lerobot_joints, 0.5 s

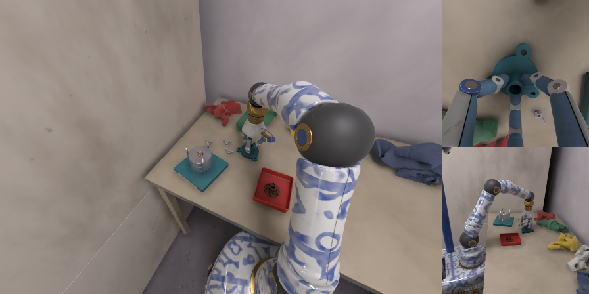R joints -8 22 6 93 -3 65 -88, 517 106 35, 1 -1 -100, -23 97 -1, 21, tips 0 -19 146, 16 9 146, -15 9 146. Torso joints 350. Base. Camera 19 163 554, 67 10 -73, 15 -99 0
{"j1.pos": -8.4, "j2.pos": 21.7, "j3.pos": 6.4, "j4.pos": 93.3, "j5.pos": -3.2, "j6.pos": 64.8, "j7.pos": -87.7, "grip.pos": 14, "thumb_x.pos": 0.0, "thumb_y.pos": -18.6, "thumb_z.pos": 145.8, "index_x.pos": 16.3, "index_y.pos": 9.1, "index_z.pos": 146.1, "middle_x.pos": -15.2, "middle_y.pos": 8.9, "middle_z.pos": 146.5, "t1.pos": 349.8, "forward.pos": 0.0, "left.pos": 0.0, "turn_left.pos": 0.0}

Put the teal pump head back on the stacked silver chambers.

{"j1.pos": -10.1, "j2.pos": 17.7, "j3.pos": 7.7, "j4.pos": 88.2, "j5.pos": -2.5, "j6.pos": 73.8, "j7.pos": -85.3, "grip.pos": 4, "thumb_x.pos": 0.0, "thumb_y.pos": 3.2, "thumb_z.pos": 134.1, "index_x.pos": -11.2, "index_y.pos": -6.7, "index_z.pos": 126.7, "middle_x.pos": 12.7, "middle_y.pos": -7.2, "middle_z.pos": 126.5, "t1.pos": 350.0, "forward.pos": 0.0, "left.pos": 0.0, "turn_left.pos": 0.0}
